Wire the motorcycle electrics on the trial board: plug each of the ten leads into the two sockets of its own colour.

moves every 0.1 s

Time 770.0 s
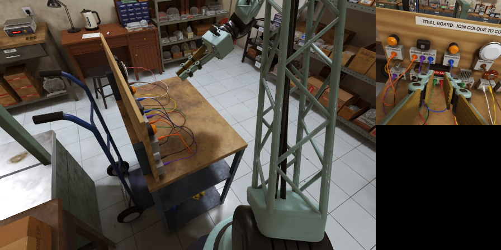C547 R499603425424552460454501589024e555482370

R527481542503501496500
R527480542503501495500
R527481542503500495500
R526482542503500495500
R524483542503501495500
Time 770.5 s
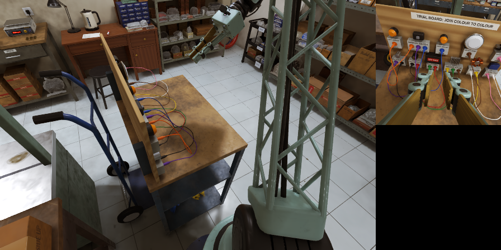C547 R512594444429560462454501589024e559487375

R522484539503501496500
R519486533503501497500
R515491526502501498500
R510493519
R505497512
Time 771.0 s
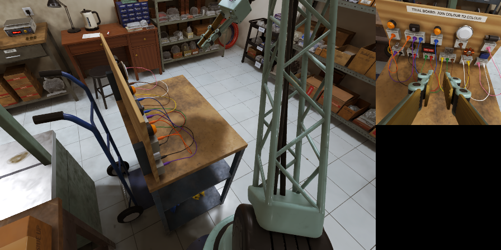C547 R523586461434566465454501589024e562494381

R502499505
hold
hold
hold
hold
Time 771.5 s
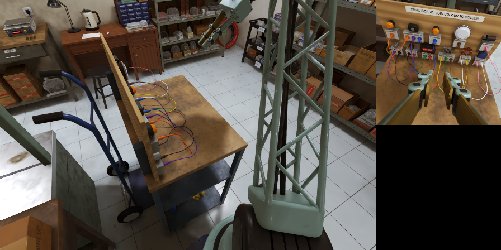C547 R524586463433566465455501589024e563495381

hold
hold
hold
hold
hold
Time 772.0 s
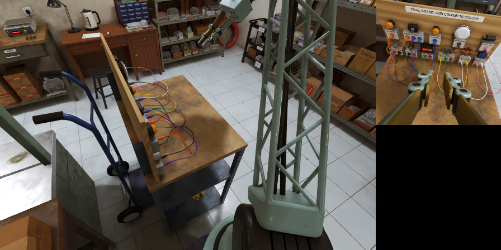C547 R524586463433566465455500589024e563495381

hold
hold
hold
hold
hold
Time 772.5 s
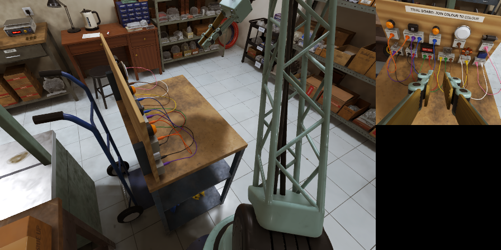C547 R524586463433566465455500589024e563495381

done
